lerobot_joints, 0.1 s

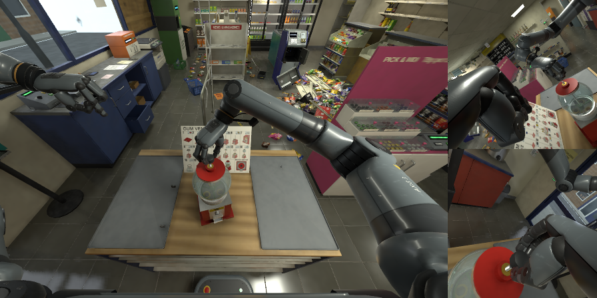R joints 67 36 -50 95 115 -84 -62, 474 50 408, -6 11 -99, -65 75 12, 25, tips 16 25 123, 25 67 124, 6 67 124, -14 43 57. L joints 32 63 17 88 120 -103 -47, 520 362 564, 8 -40 -91, -19 89 -41, 0, tips 24 -44 81, 23 -47 124, 6 -44 75, -13 -41 67. Torso joints 929. Base. Head 0 46. Camera 131 0 805, 70 0 -72, 0 -100 0
{"right_j1.pos": 66.9, "right_j2.pos": 36.3, "right_j3.pos": -50.2, "right_j4.pos": 95.5, "right_j5.pos": 114.6, "right_j6.pos": -84.3, "right_j7.pos": -61.7, "right_grip.pos": 26, "right_thumb_x.pos": 15.9, "right_thumb_y.pos": 25.2, "right_thumb_z.pos": 123.5, "right_index_x.pos": 25.3, "right_index_y.pos": 66.7, "right_index_z.pos": 124.4, "right_middle_x.pos": 5.6, "right_middle_y.pos": 67.5, "right_middle_z.pos": 124.0, "right_ring_x.pos": -13.6, "right_ring_y.pos": 42.9, "right_ring_z.pos": 56.5, "left_j1.pos": 31.7, "left_j2.pos": 63.1, "left_j3.pos": 16.6, "left_j4.pos": 87.6, "left_j5.pos": 120.3, "left_j6.pos": -103.1, "left_j7.pos": -47.2, "left_grip.pos": 0, "left_thumb_x.pos": 23.9, "left_thumb_y.pos": -43.6, "left_thumb_z.pos": 80.6, "left_index_x.pos": 23.5, "left_index_y.pos": -47.3, "left_index_z.pos": 123.8, "left_middle_x.pos": 5.6, "left_middle_y.pos": -43.7, "left_middle_z.pos": 75.2, "left_ring_x.pos": -13.1, "left_ring_y.pos": -40.5, "left_ring_z.pos": 66.5, "t1.pos": 929.5, "forward.pos": 0.0, "left.pos": 0.0, "turn_left.pos": 0.0, "pan.pos": 0.0, "tilt.pos": 45.9}

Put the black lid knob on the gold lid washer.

{"right_j1.pos": 66.9, "right_j2.pos": 36.3, "right_j3.pos": -50.2, "right_j4.pos": 95.5, "right_j5.pos": 114.6, "right_j6.pos": -84.3, "right_j7.pos": -61.7, "right_grip.pos": 11, "right_thumb_x.pos": 19.0, "right_thumb_y.pos": 41.2, "right_thumb_z.pos": 119.5, "right_index_x.pos": 24.3, "right_index_y.pos": 58.0, "right_index_z.pos": 122.9, "right_middle_x.pos": 5.6, "right_middle_y.pos": 61.6, "right_middle_z.pos": 122.1, "right_ring_x.pos": -13.4, "right_ring_y.pos": 42.2, "right_ring_z.pos": 56.3, "left_j1.pos": 31.6, "left_j2.pos": 63.1, "left_j3.pos": 16.7, "left_j4.pos": 87.5, "left_j5.pos": 120.3, "left_j6.pos": -103.1, "left_j7.pos": -47.2, "left_grip.pos": 0, "left_thumb_x.pos": 24.0, "left_thumb_y.pos": -44.5, "left_thumb_z.pos": 79.9, "left_index_x.pos": 23.5, "left_index_y.pos": -47.2, "left_index_z.pos": 123.8, "left_middle_x.pos": 5.6, "left_middle_y.pos": -43.7, "left_middle_z.pos": 75.1, "left_ring_x.pos": -13.0, "left_ring_y.pos": -40.3, "left_ring_z.pos": 67.3, "t1.pos": 929.5, "forward.pos": 0.0, "left.pos": 0.0, "turn_left.pos": 0.0, "pan.pos": 0.0, "tilt.pos": 45.9}
